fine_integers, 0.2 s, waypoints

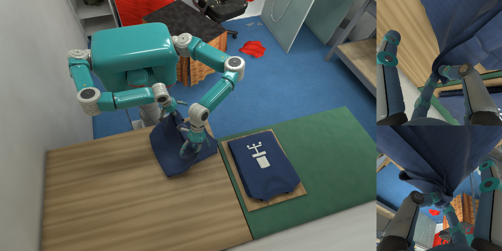R 330 145 186, -12 27 -95, -97 -22 6, 0, tips 0 -4 121, 75 0 122, 0 7 125, -76 0 122. L 572 199 188, 37 -14 -92, -92 -22 -34, 0, tips 0 8 120, 75 0 122, 0 -5 124, -75 0 122. Base. Camera 967 69 1132, -49 12 -86, 23 97 0
32973,14515,18617,-23138,18706,4034,0,0,-430,12080,7541,0,12211,0,737,12489,-7586,0,12190,57201,19922,18764,-22868,18740,-5764,0,0,769,12000,7478,0,12194,0,-453,12447,-7541,0,12192,0,0,0

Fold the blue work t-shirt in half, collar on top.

32708,15015,18612,-23351,18483,4022,0,0,2262,9691,7532,0,12217,0,-3498,7610,-7552,0,12206,56910,20967,18651,-23053,18468,-5704,0,0,-1734,9907,7485,0,12188,0,3637,7559,-7572,0,12152,-91,53,-88
